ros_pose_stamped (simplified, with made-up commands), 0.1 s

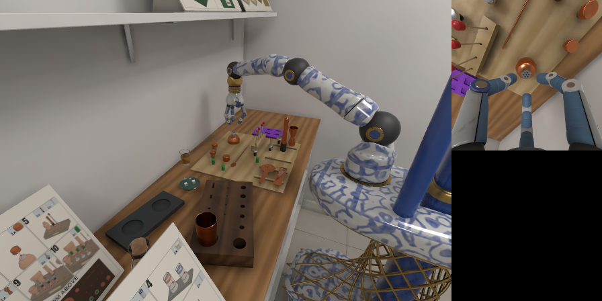R 684 -114 140, 0 0 -100, 97 26 0, 39, tips 0 -28 147, 24 14 146, -24 14 147. Base. Camera 57 852 616, 50 -71 -49, -82 -57 -1
pose: {position: {x: 0.6836, y: -0.1142, z: 0.1395}, orientation: {x: 0.609, y: 0.793, z: 0.003, w: 0.001}}
gripper: {position: 0.0394}
thumb: {thumb_x: 0.0000, thumb_y: -0.0276, thumb_z: 0.1469}
index: {index_x: 0.0241, index_y: 0.0139, index_z: 0.1464}
middle: {middle_x: -0.0239, middle_y: 0.0138, middle_z: 0.1468}
base: {forward: 0.0000, left: 0.0000, turn_left: 0.000}

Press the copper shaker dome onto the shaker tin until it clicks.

pose: {position: {x: 0.6902, y: -0.1244, z: 0.1152}, orientation: {x: 0.609, y: 0.793, z: 0.003, w: 0.006}}
gripper: {position: 0.0397}
index: {index_x: 0.0236, index_y: 0.0141, index_z: 0.1469}
middle: {middle_x: -0.0245, middle_y: 0.0139, middle_z: 0.1468}
base: {forward: 0.0001, left: -0.0001, turn_left: 0.000}
